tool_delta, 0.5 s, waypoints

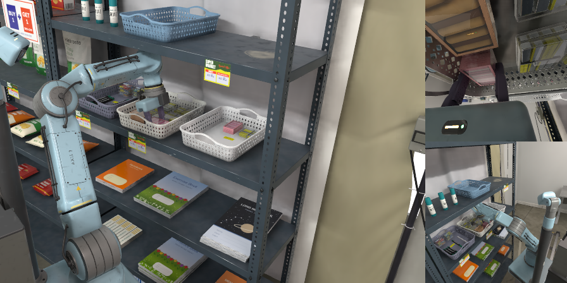R -143 540 1192, 22 96 -15, 57 0 82, 48. Base. Camera 574, 2 45 89, 100 -5 0

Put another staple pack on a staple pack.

R493505480502494500500 B500500500
